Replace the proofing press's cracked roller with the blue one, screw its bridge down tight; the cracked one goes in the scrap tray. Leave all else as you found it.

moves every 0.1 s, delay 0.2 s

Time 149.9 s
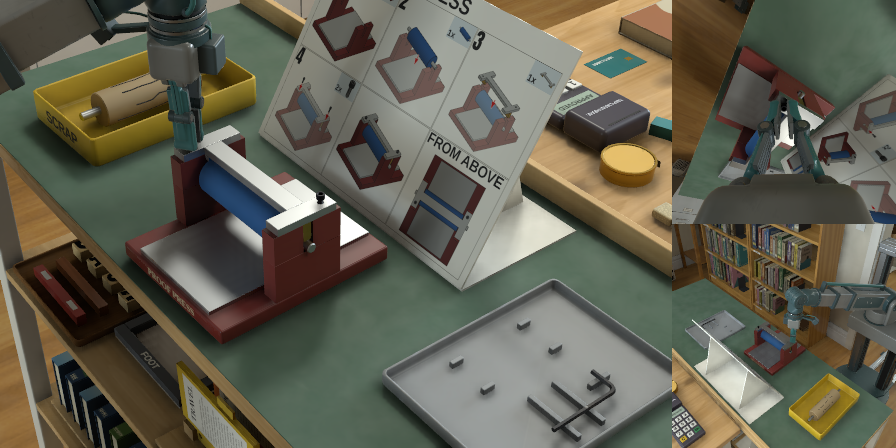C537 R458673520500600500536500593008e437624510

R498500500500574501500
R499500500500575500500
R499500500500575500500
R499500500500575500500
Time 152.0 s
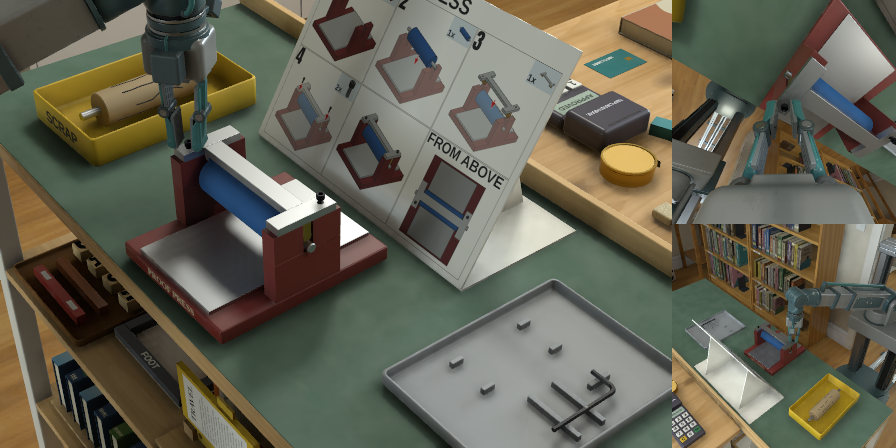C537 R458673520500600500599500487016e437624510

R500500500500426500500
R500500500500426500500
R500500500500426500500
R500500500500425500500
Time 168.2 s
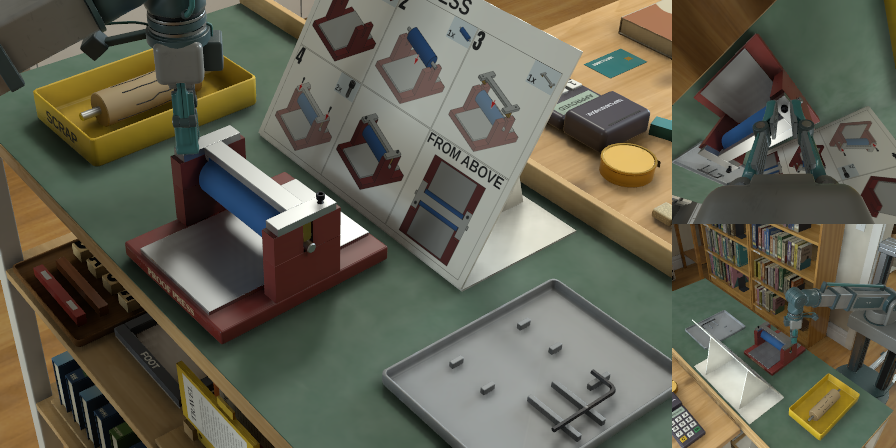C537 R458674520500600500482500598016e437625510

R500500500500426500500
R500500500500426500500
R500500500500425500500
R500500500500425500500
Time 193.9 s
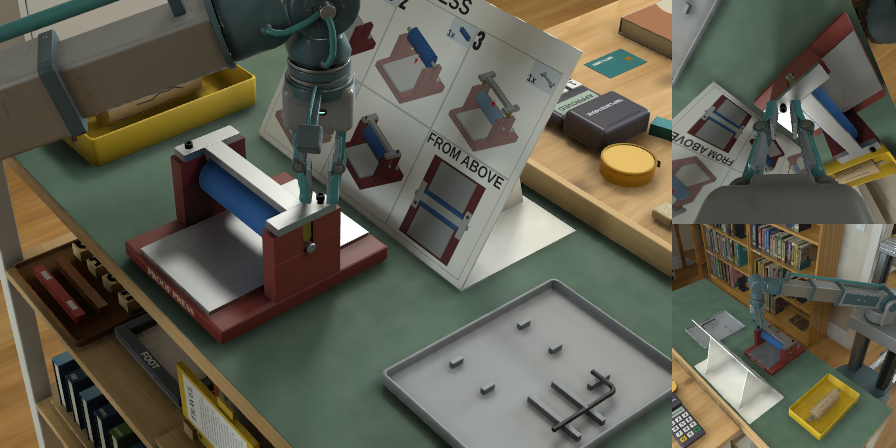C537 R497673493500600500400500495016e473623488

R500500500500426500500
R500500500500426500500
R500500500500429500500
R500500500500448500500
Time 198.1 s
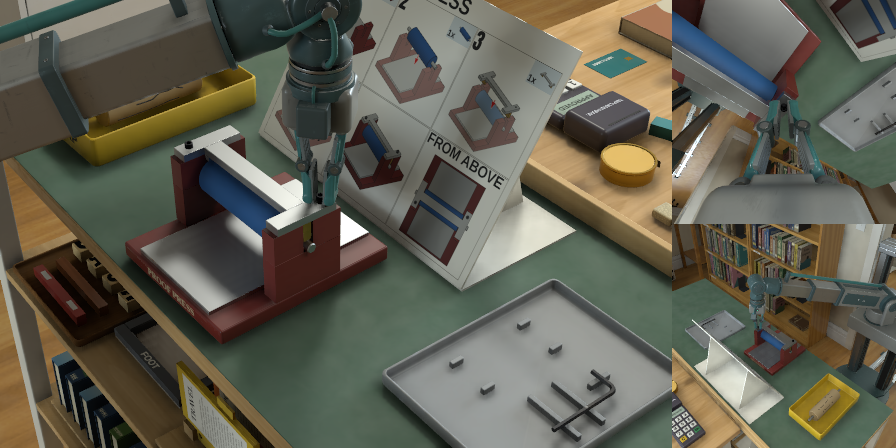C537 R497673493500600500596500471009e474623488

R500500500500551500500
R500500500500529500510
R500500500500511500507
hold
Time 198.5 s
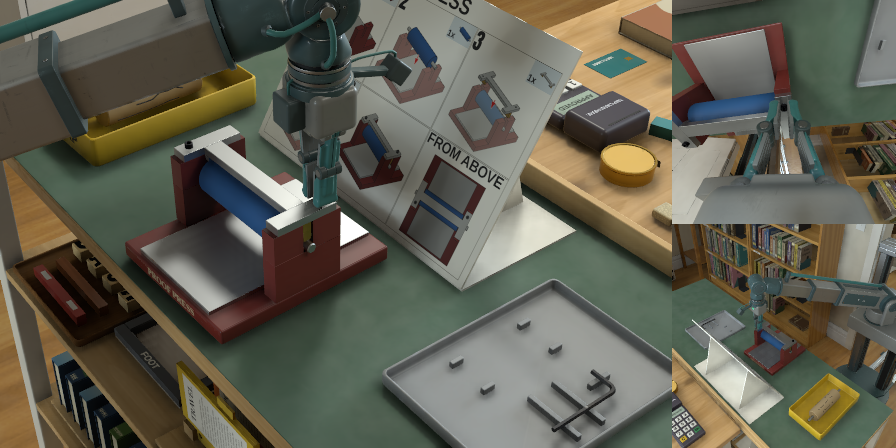C537 R497673493500600500548500412009e473623488

hold
hold
hold
hold
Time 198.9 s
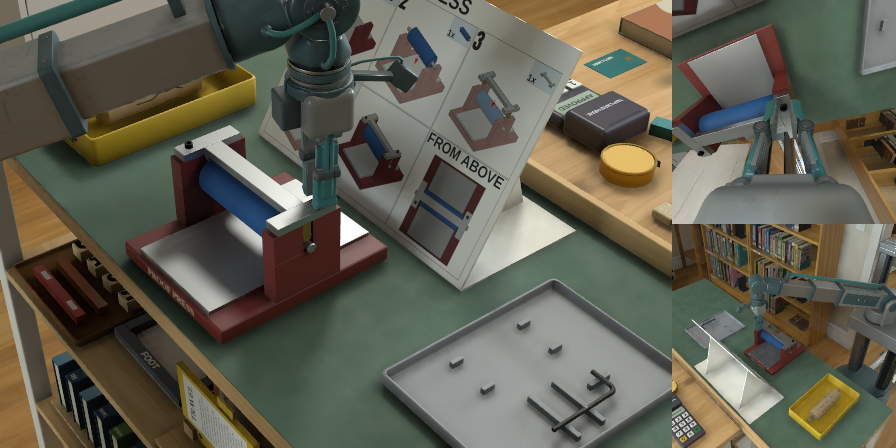C537 R497673493500600500539500408016e473623488

R500500500500477500500
R500500500500454500500
R500500500500435500500
R500500500500428500500
R500500500500426500500
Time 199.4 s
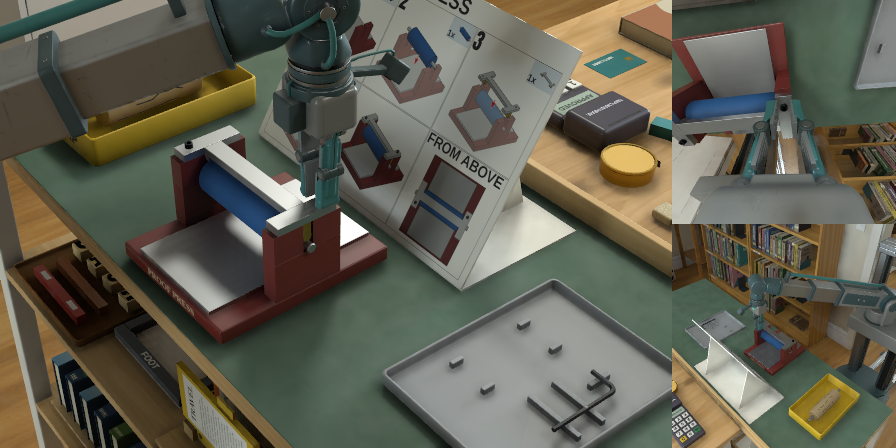C537 R497673493500600500564500423016e473623488

R500500500500425500500
R500500500500425500500
R500500500500425500500
R500500500500425500500
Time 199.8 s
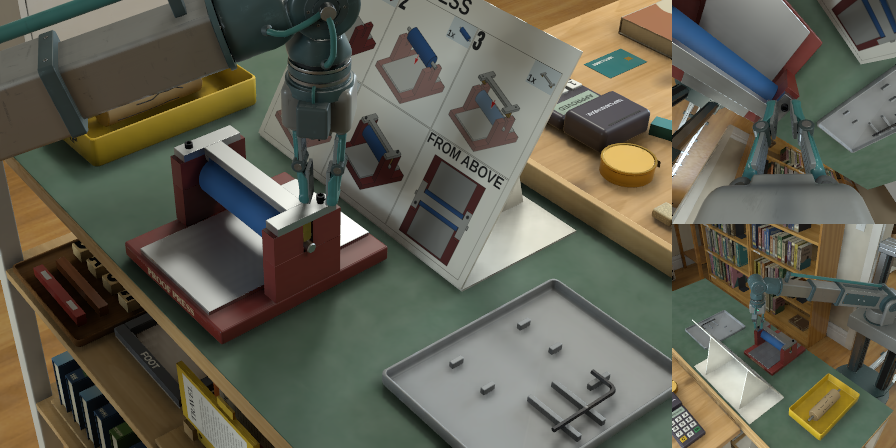C537 R497673493500600500600500495016e473623488

R500500500500426500500
R500500500500426500500
R500500500500426500500
R500500500500425500500
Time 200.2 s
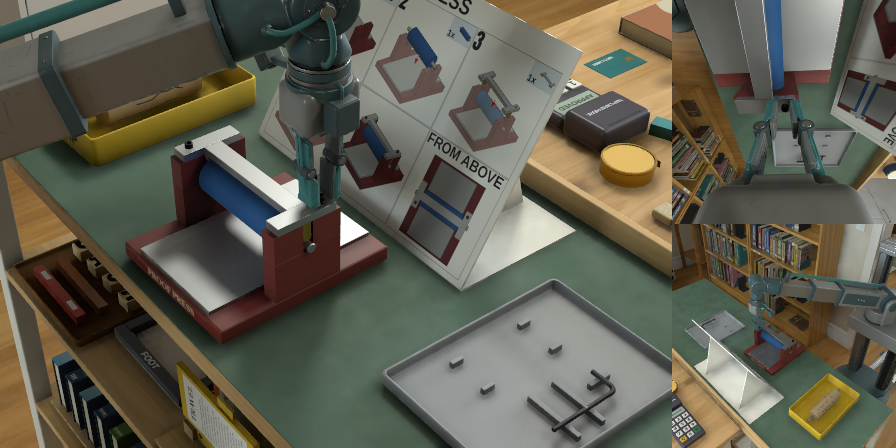C537 R497673493500600500571500571016e473623488

R500500500500425500500
R500500500500425500500
R500500500500425500500
R500500500500425500500
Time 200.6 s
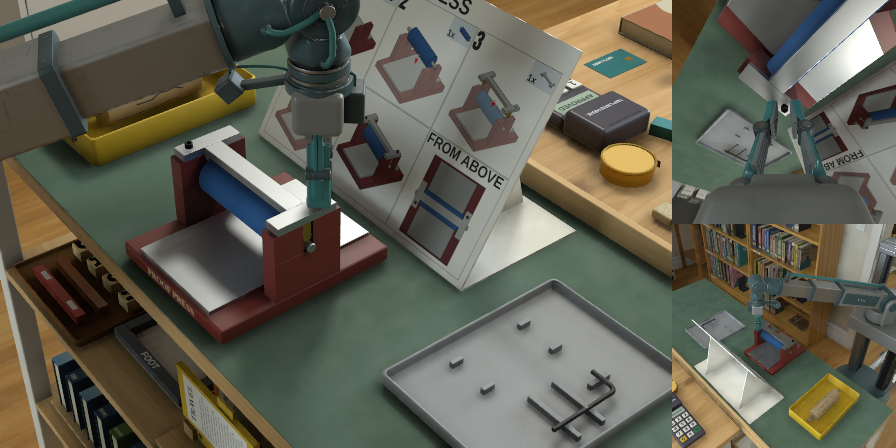C537 R497673493500600500495500600016e473623488

R500500500500425500500
R500500500500426500500
R500500500500426500500
R500500500500426500500
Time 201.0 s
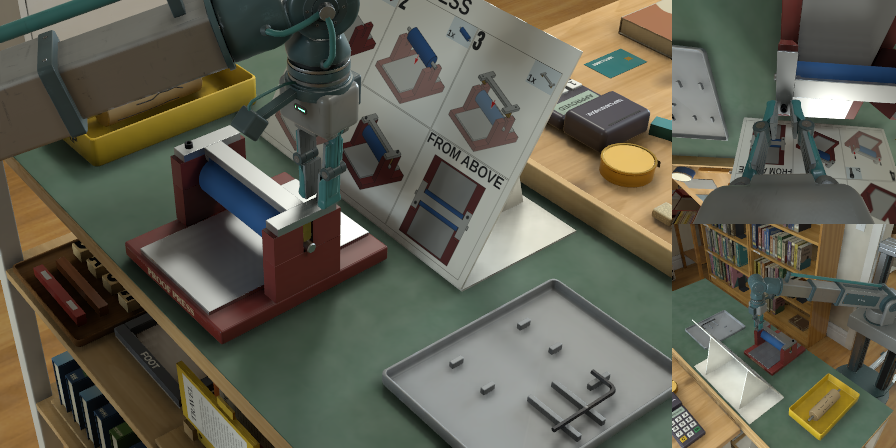C537 R497673493500600500422500563016e473623488

R500500500500425500500
R500500500500425500500
R500500500500425500500
R500500500500425500500
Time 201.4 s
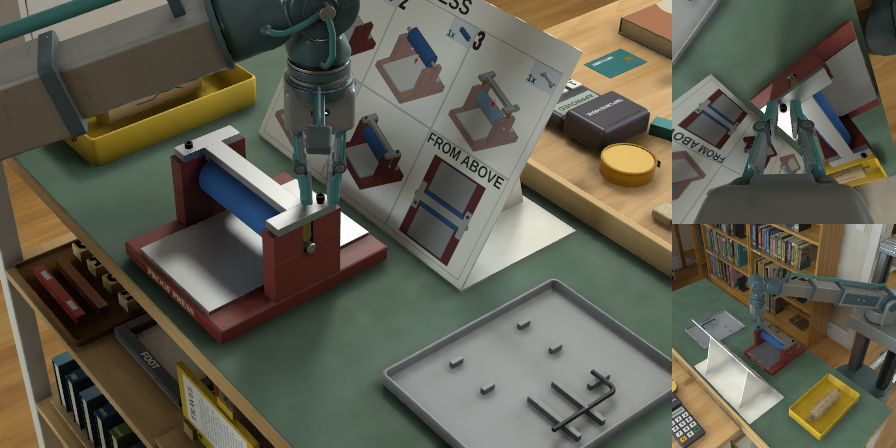C537 R497673493500600500401500485016e473623488

R500500500500426500500
R500500500500426500500
R500500500500429500500
R500500500500448500500
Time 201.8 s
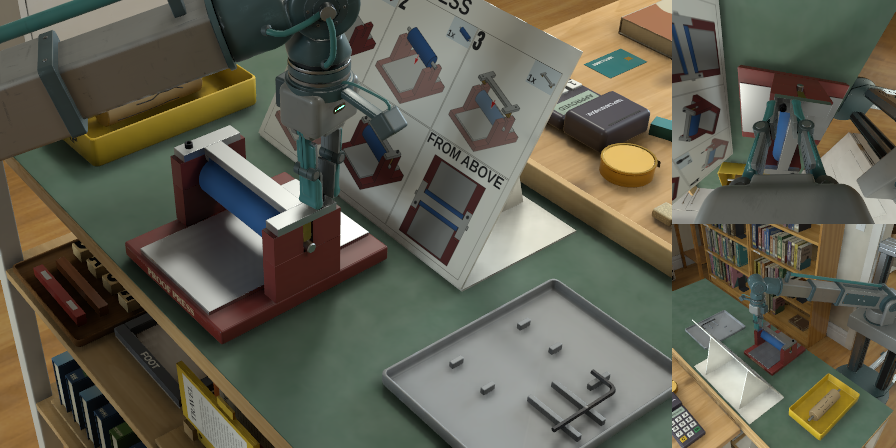C537 R497673493500600500445500416016e473623488

hold
hold
R500500500501497500484
hold
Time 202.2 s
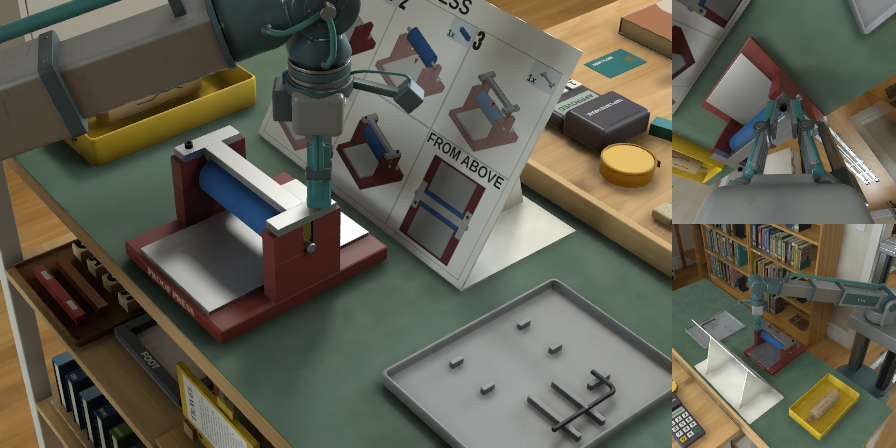C537 R497673493500600500497500400016e473623488

hold
hold
hold
hold
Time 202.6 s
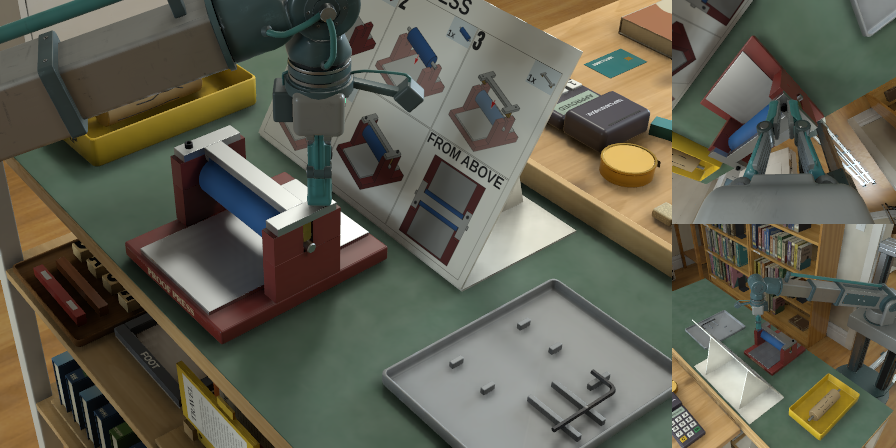C537 R497673493500600501498501400009e473623488

hold
hold
R500500499499523500500
R500500499499546500500
R500500499499565500500
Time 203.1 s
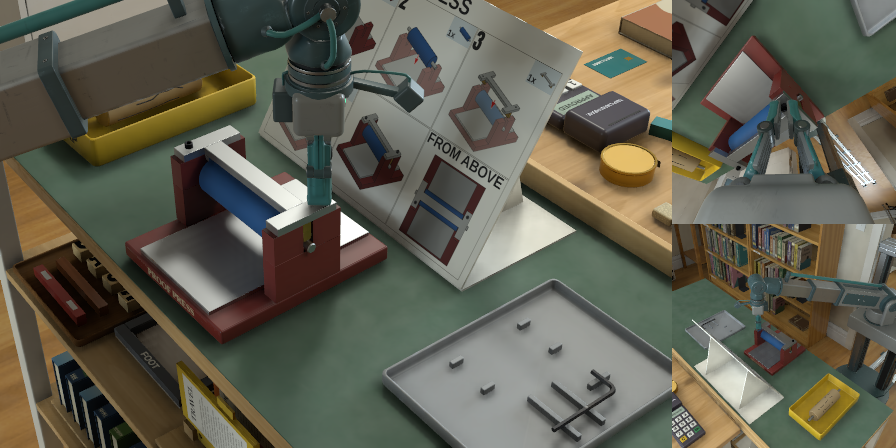C537 R497673493500600501498501400008e473623488

R500500499500572500500
R500500499500575500500
R500500499500575500500
R500500499499576500500
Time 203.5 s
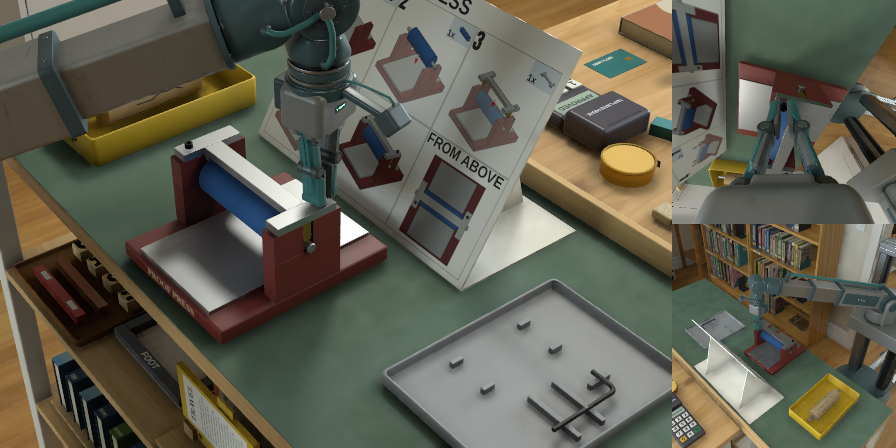C537 R497673493500600501435501424008e473623488

R500500499499575500500
R500500498499576501500
R499500498500575501500
R499500498500575501500
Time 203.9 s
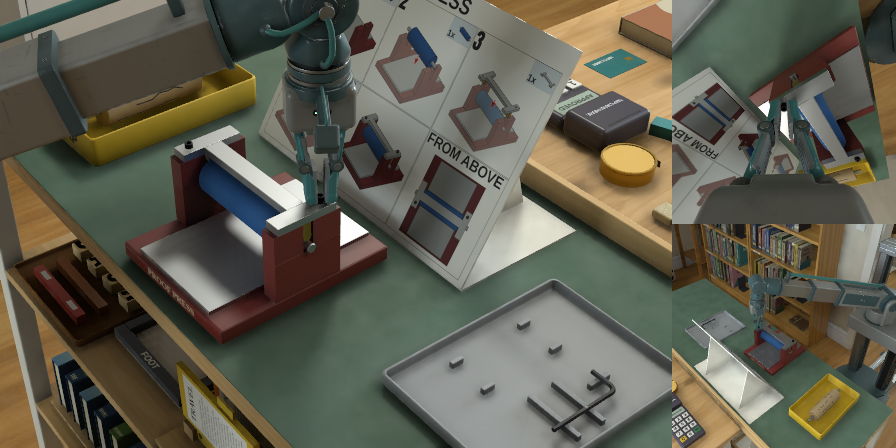C537 R497673493501600500400501497008e473623488

R499500498500575500500
R499500499499576500500
R499500499499576500500
R498500499500575501500
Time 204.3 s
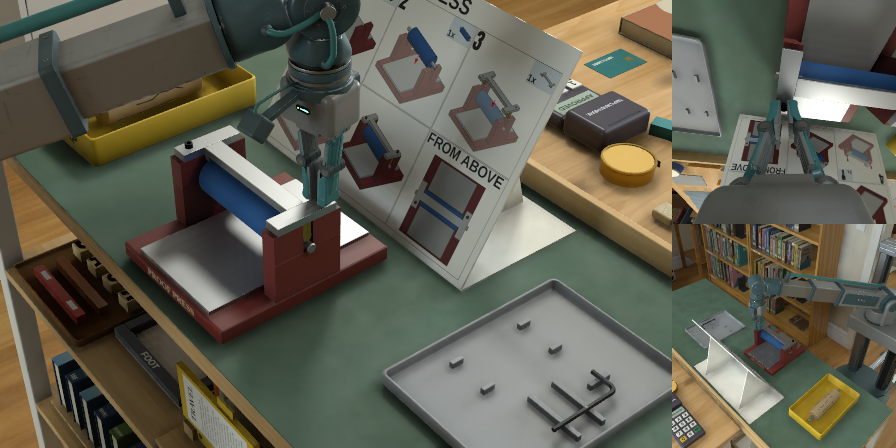C537 R497673493501600500431500572008e473623488

R498500499500575501500
R498500499500575501500
R498500499500575501500
R498500499500575500500
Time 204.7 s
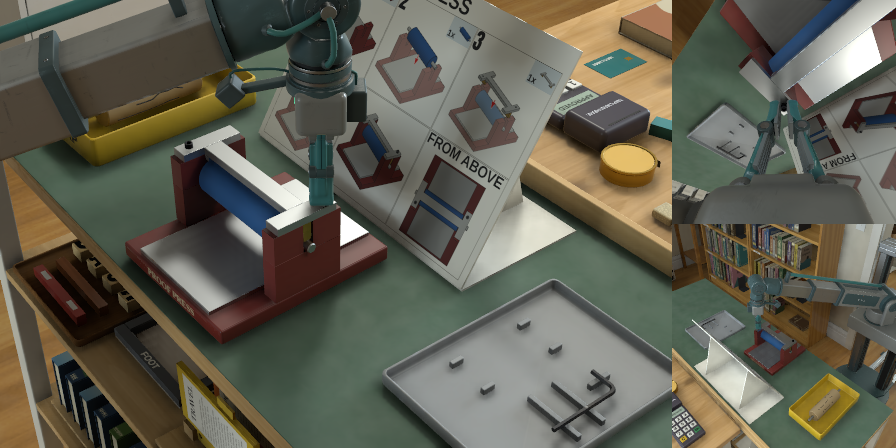C537 R497673493500600500508500600008e473623488

R498500499500575500500
R498500500500576500500
R499500500500576501500
R499500500500575501500
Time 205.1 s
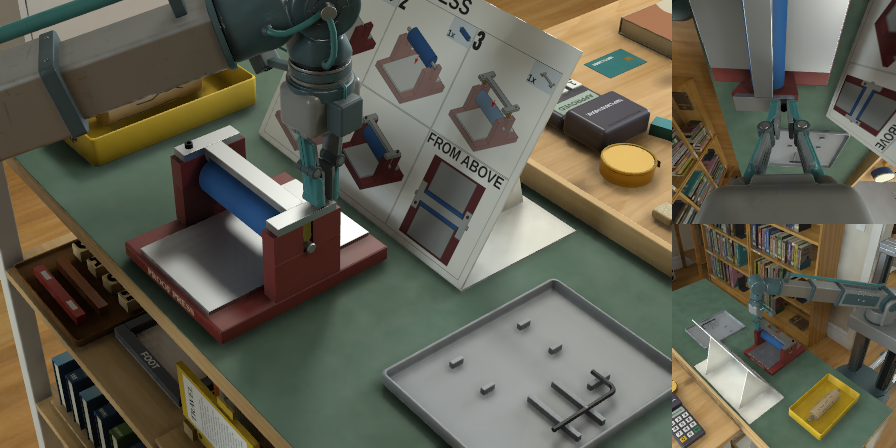C537 R497673493500600500579500561008e473623488

R499500500500575500500
R499500500500575500500
R499500500500575500500
R499500500500575500500
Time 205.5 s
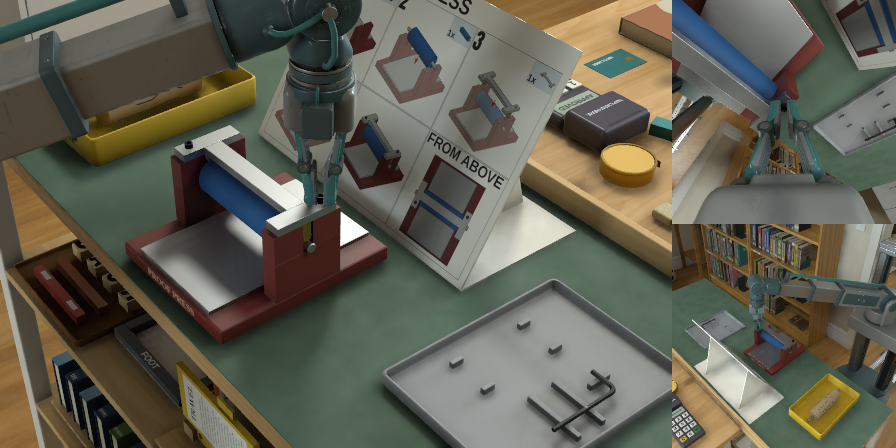C537 R497673493500600500598500482008e474623488

R499500500500571500500
R500500500500551500500
R500500500500529500510
R500500500500511500508
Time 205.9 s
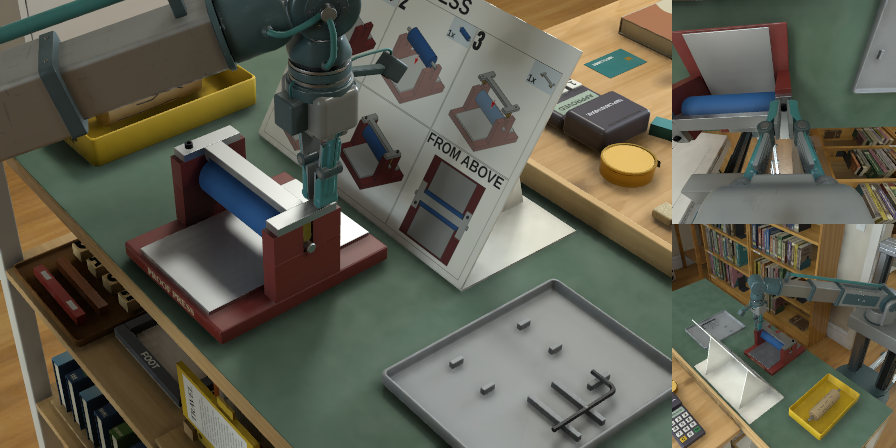C537 R497673493500600500554500416008e473623488

hold
hold
R500500500
hold
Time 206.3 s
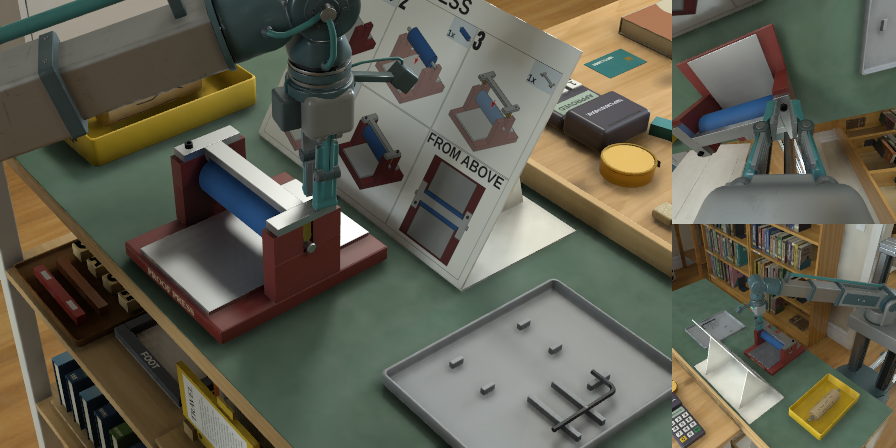C537 R497673493500600500539500408016e473623488

hold
R500500500500477500500
R500500500500453500500
R500500500500435500500
R500500500500428500500
R500500500500426500500
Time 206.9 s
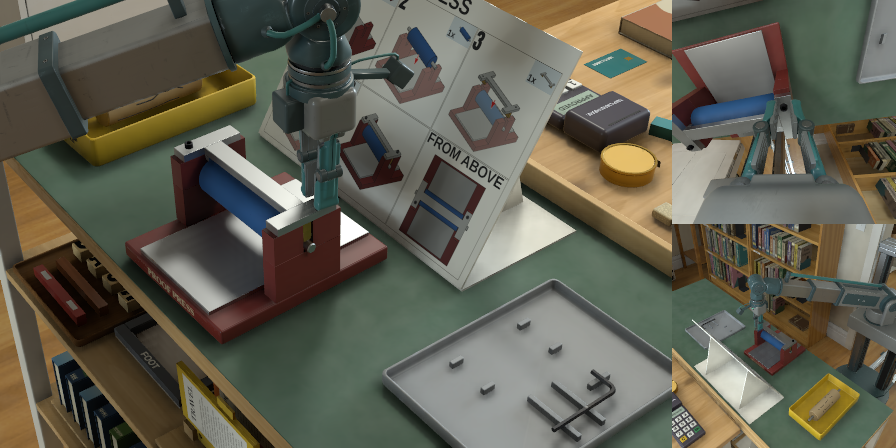C537 R497673493500600500557500418016e473623488

R500500500500425500500
R500500500500425500500
R500500500500426500500
R500500500500426500500
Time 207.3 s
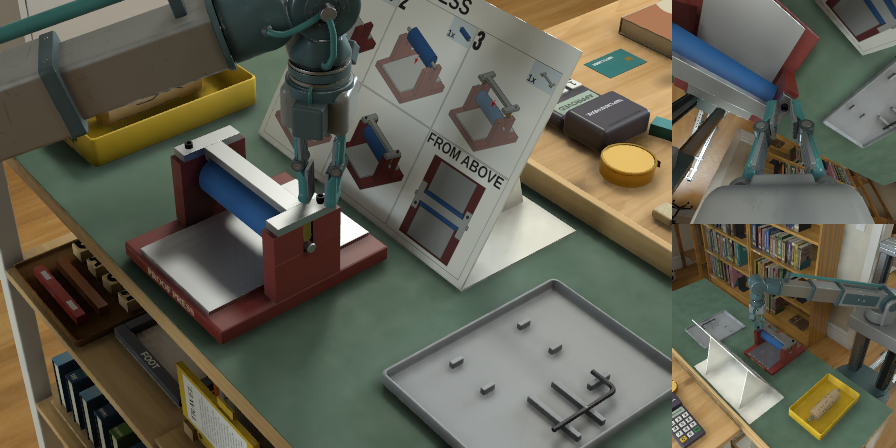C537 R497673493500600500599500485016e473623488

R500500500500426500500
R500500500500425500500
R500500500500425500500
R500500500500425500500
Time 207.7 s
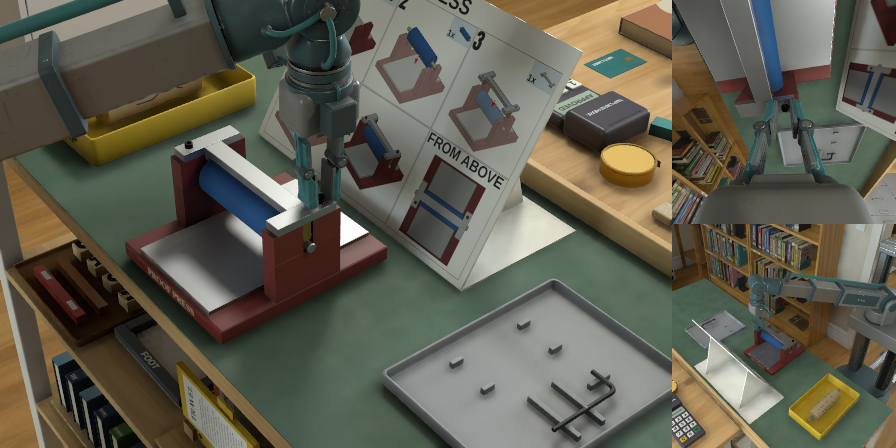C537 R497673493500600500578500563016e473623488

R500500500500425500500
R500500500500425500500
R500500500500425500500
R500500500500426500500
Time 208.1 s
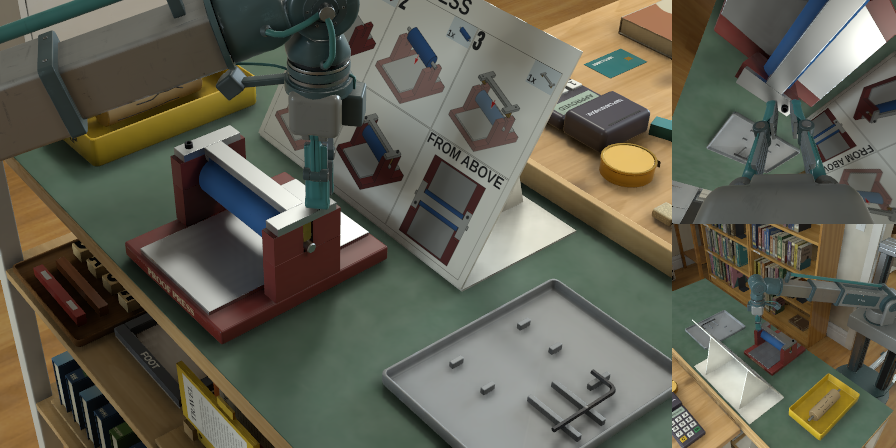C537 R497673493500600500505500600016e473623488

R500500500500426500500
R500500500500426500500
R500500500500425500500
R500500500500425500500
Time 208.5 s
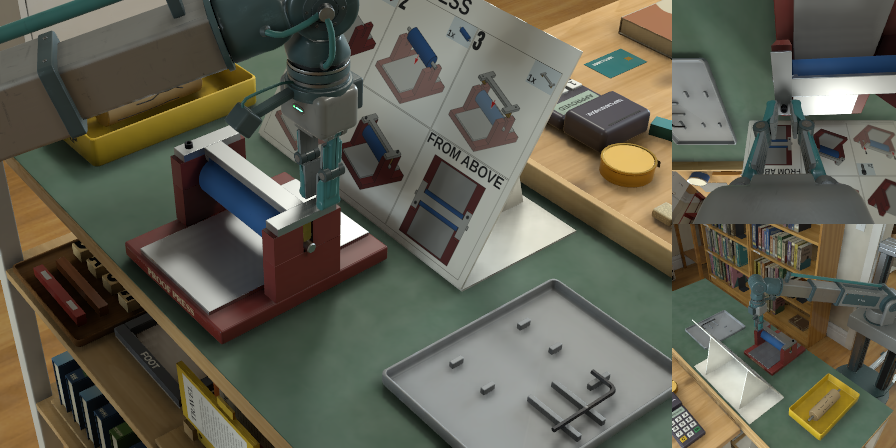C537 R497673493500600500429500571016e473623488

R500500500500425500500
R500500500500425500500
R500500500500425500500
R500500500500426500500
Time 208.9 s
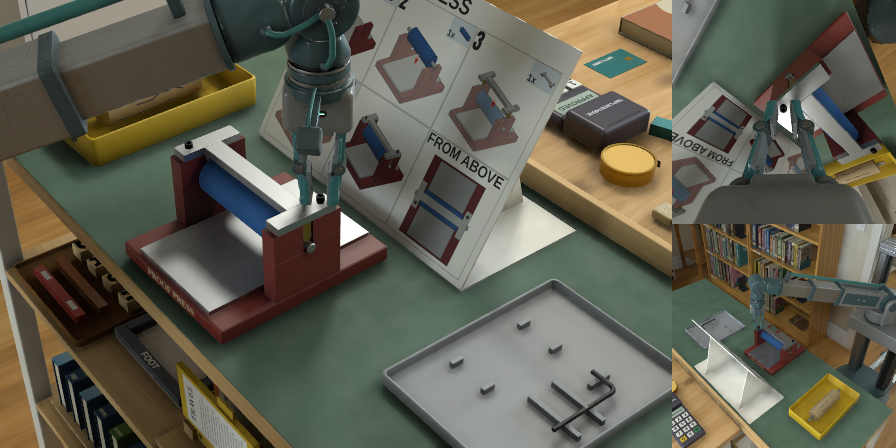C537 R497673493500600500400500495016e473623488

R500500500500426500500
R500500500500426500500
R500500500500429499500
R500500500500448500500
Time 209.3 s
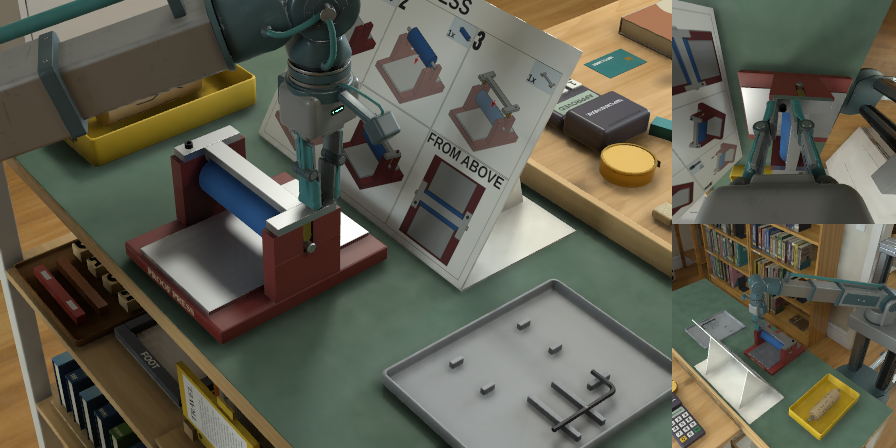C537 R497673493500600500437500423016e473623488

hold
R500500500500489500500
R500500500500497500484
hold
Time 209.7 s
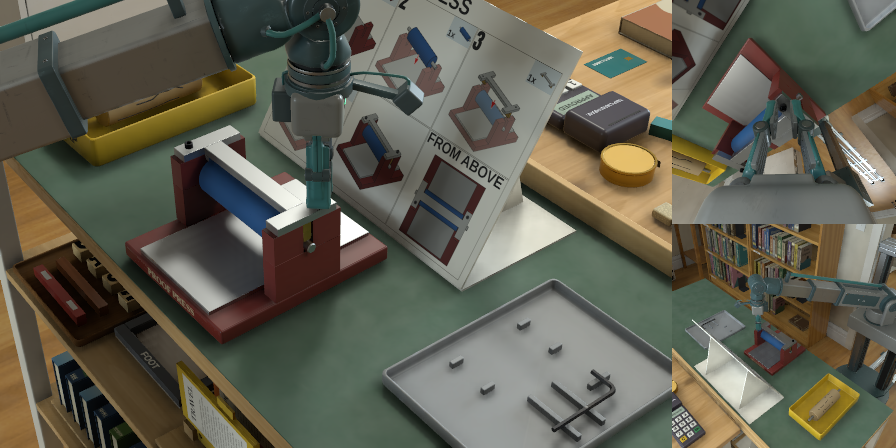C537 R497673493500600500496500400016e473623488

hold
hold
hold
hold
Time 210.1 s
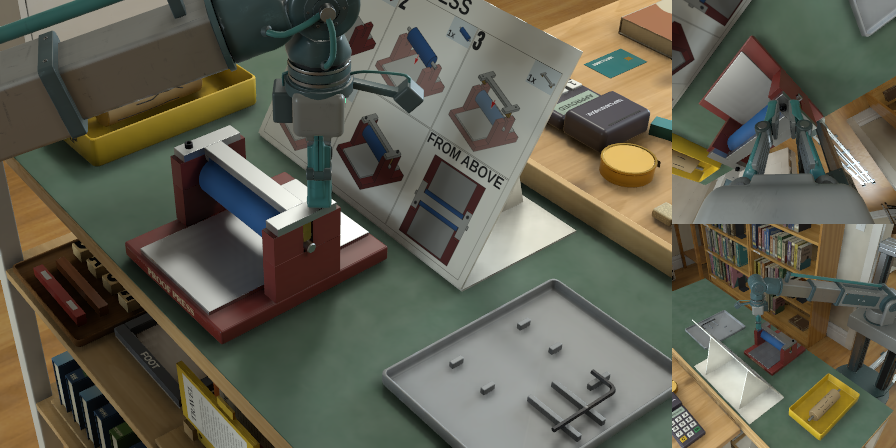C537 R497673493500600500498500400009e473623488

hold
hold
R500500499500523500500
R500500499500546500500
R500500499500565500500
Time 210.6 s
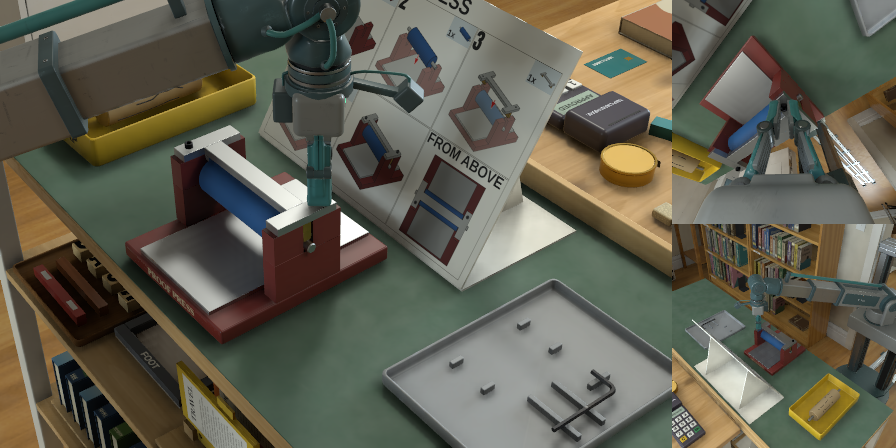C537 R497673493500600500498500400009e473623488

R500500499500572500500
R500500499500575500500
R500500499499576500500
R500500499499576500500
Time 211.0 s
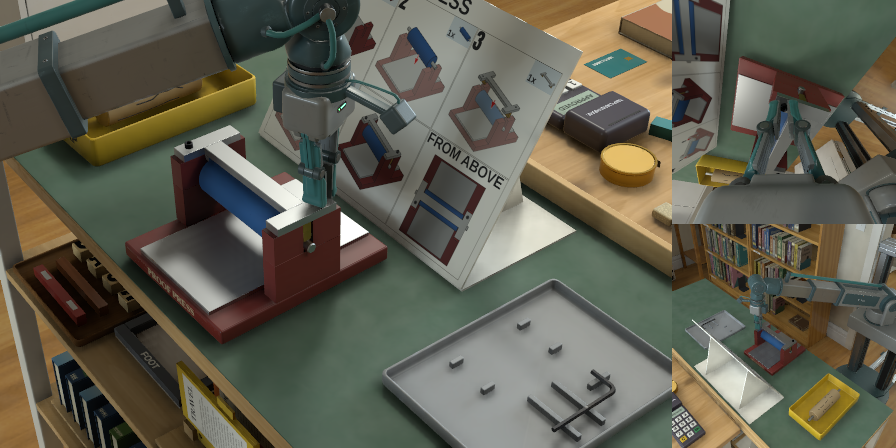C537 R497673493500600501444501417009e473623488

R500500499499575500500
R500500498500575500500
R499500498500575500500
R499500498500576500500
